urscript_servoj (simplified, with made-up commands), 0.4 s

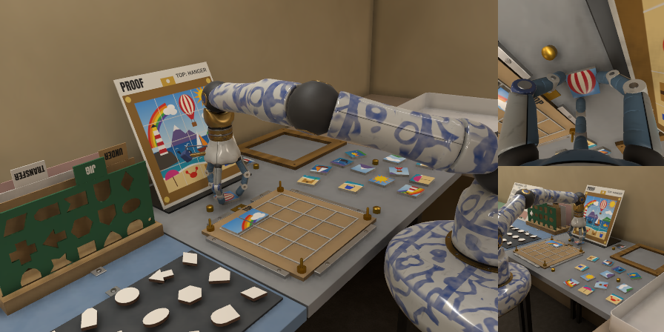R joints -43 71 -68 59 62 82 45, 644 167 841, 0 0 -100, 57 -82 0, 53, tips 0 -35 146, 30 17 147, -30 17 147. Torso joints 466. Base. Camera -178 769 1321, 71 -59 -37, -66 -75 -6
servoj([-0.7439, 1.2432, -1.1837, 1.0258, 1.0865, 1.4316, 0.7770])
rq_move(160)
set_thumb([0.000, -0.035, 0.146])
set_index([0.030, 0.017, 0.147])
set_middle([-0.030, 0.017, 0.147])
set_torso([0.466])
set_base([0.000, 0.000, 0.0000])

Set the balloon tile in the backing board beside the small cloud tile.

servoj([-0.7434, 1.2436, -1.1837, 1.0245, 1.0864, 1.4319, 0.7776])
rq_move(201)
set_thumb([0.000, -0.024, 0.144])
set_index([0.017, 0.009, 0.144])
set_middle([-0.017, 0.010, 0.143])
